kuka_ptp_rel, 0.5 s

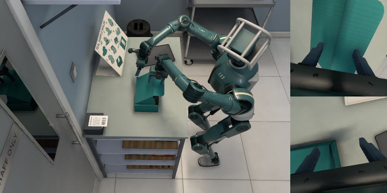R joints 113 22 -117 71 -76 68 44, 620 -145 139, 29 1 -96, 1 -100 -1, 93. L joints 123 10 -112 85 -67 75 -23, 497 2 185, 20 -1 -98, -98 0 -20, 69. Torso joints 346. Base. Camera 517 1005 1438, 3 -58 -82, -100 -3 -1

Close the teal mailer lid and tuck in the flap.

R: PTP_REL {A1 -6.08, A2 -13.36, A3 2.55, A4 -18.17, A5 3.13, A6 4.09, A7 -4.21}
R: GRIP(96.0)
L: PTP_REL {A1 -0.04, A2 -0.07, A3 0.00, A4 -0.10, A5 0.01, A6 0.02, A7 -0.03}
L: GRIP(69.1)
